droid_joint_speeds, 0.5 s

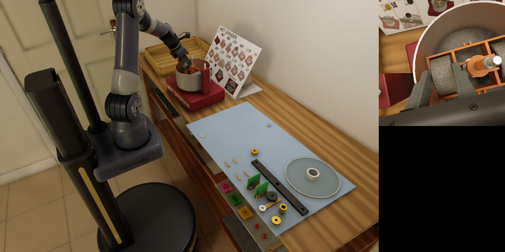R joints -44 36 84 -30 40 -119, 504 332 191, 49 3 -87, 6 -100 0, 34. Torso joints 515. Base. Camera -44 -858 841, 31 70 -65, 89 -46 -7

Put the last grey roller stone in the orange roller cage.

[0.00, 0.04, 0.02, -0.04, -0.05, 0.05, 1.00, 0.000, 0.000, 0.000, 0.000]
